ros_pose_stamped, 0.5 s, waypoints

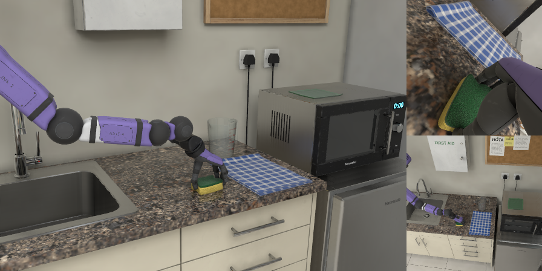R 667 -78 922, -1 0 -100, 100 9 -1, 78, tips 15 0 122, 21 93 122, 4 94 123, -12 92 119, -28 90 104. Base. Camera 36 -1165 1451, 47 84 -28, 87 -49 1
pose: {position: {x: 0.6673, y: -0.0777, z: 0.9225}, orientation: {x: -0.676, y: -0.737, z: 0.001, w: 0.003}}
gripper: {position: 0.0780}
thumb: {thumb_x: 0.0152, thumb_y: 0.0005, thumb_z: 0.1224}
index: {index_x: 0.0208, index_y: 0.0932, index_z: 0.1219}
middle: {middle_x: 0.0040, middle_y: 0.0937, middle_z: 0.1228}
ring: {ring_x: -0.0123, ring_y: 0.0920, ring_z: 0.1193}
little: {little_x: -0.0281, little_y: 0.0901, little_z: 0.1039}
base: {forward: 0.0000, left: 0.0000, turn_left: 0.000}

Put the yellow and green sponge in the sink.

pose: {position: {x: 0.6393, y: -0.0778, z: 0.9850}, orientation: {x: -0.672, y: -0.741, z: 0.002, w: 0.001}}
gripper: {position: 0.0544}
thumb: {thumb_x: 0.0154, thumb_y: 0.0127, thumb_z: 0.1225}
index: {index_x: 0.0208, index_y: 0.0843, index_z: 0.1230}
middle: {middle_x: 0.0040, middle_y: 0.0873, middle_z: 0.1228}
ring: {ring_x: -0.0124, ring_y: 0.0839, ring_z: 0.1192}
little: {little_x: -0.0280, little_y: 0.0853, little_z: 0.1054}
